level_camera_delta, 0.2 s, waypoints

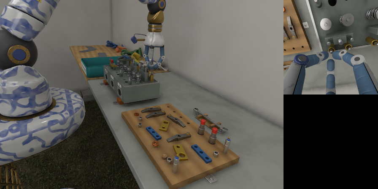R 58 207 785, 0 100 1, 27 -1 96, 10, tips 0 -14 145, 11 6 146, -11 6 146. Base. Camera 354, 2 41 91, 100 -4 0

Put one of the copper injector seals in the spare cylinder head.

R492472476500506500515t500493501i506504501m493504501 B500500500
